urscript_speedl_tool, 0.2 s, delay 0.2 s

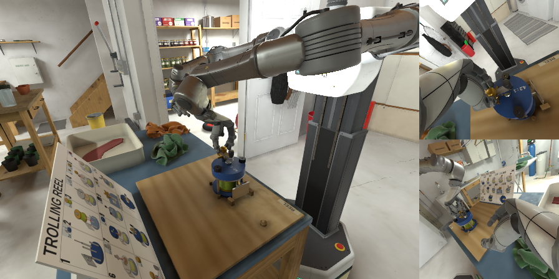R -101 286 910, 68 57 -45, -55 0 -83, 21, tips 14 25 134, 17 77 135, 7 47 80, -11 44 71. L 34 331 627, 0 100 -1, -77 0 -64, 26, tips 15 -30 134, 25 -71 135, 7 -72 135, -10 -44 65. Base. Camera 498, -2 43 90, 100 4 0

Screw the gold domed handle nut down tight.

speedl(in_tool([0.000, 0.000, 0.000, 0.00, 0.00, 0.00]), a=5) # right
rq_move(204) # right
set_thumb([0.000, 0.000, 0.000]) # right
set_index([0.000, 0.000, 0.000]) # right
set_middle([0.000, 0.000, 0.000]) # right
set_ring([0.000, 0.000, 0.000]) # right
speedl(in_tool([0.002, -0.005, -0.004, 0.00, 0.01, -0.98]), a=5) # left
rq_move(214) # left
set_thumb([0.001, -0.005, 0.000]) # left
set_index([0.000, 0.000, 0.000]) # left
set_middle([0.000, 0.007, 0.000]) # left
set_ring([0.000, 0.000, 0.000]) # left
set_base([0.000, 0.000, 0.00])
